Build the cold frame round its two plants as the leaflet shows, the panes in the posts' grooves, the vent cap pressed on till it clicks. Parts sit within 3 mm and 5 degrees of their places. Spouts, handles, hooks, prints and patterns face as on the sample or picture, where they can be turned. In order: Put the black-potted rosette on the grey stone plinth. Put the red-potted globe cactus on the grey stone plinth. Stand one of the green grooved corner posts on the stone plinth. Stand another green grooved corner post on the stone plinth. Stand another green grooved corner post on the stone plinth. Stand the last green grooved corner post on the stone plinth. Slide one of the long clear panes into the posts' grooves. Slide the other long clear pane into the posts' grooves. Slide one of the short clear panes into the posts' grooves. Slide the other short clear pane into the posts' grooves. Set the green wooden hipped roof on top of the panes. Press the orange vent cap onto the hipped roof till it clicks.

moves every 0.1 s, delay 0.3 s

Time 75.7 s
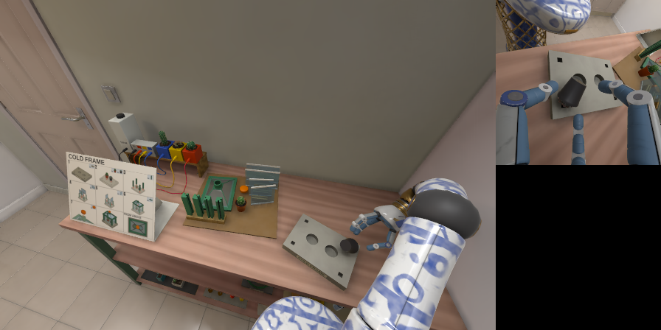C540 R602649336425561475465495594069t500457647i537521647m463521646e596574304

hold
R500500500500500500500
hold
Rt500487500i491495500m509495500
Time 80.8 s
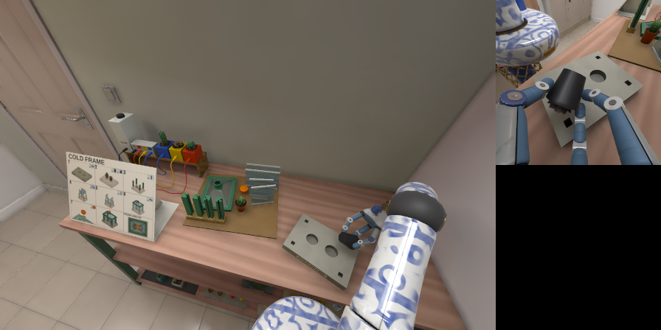C540 R596654339419552473498544590039t500450649i511508649m485512649e593581311

R498499497484510495500
R497499497484510494500
R497499497484511494500
R497500497484511494500
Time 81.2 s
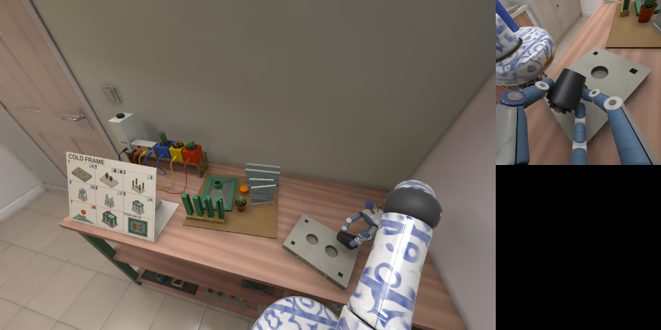C540 R594654337419552473517565574039t500450649i511508649m485512649e590579312

R498500496484510494500
R497500497485510494500
R497500497485510494500
R497500497484510495500
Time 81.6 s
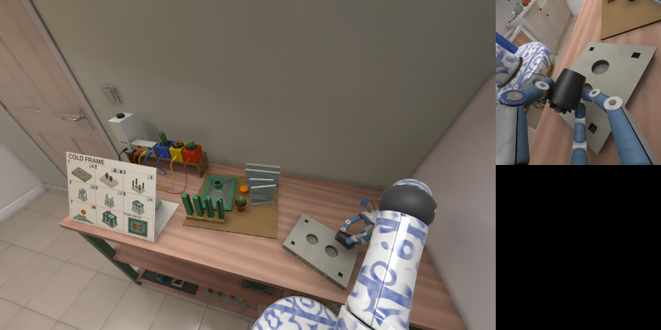C540 R593654336419553474533578554039t500450649i511508649m485512649e588578313

R498500497484510495500
R497501497484511495500e498497499
R497500497484511494500
R497500497485510494500
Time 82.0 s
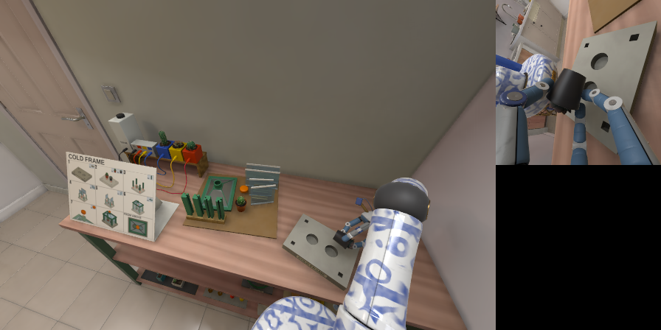C540 R592654335419553474546584529039t500450649i511508649m485512649e585578314

R497501497485510495500
R497501497484511495500
R498501497484511495500
R497500497484510495500
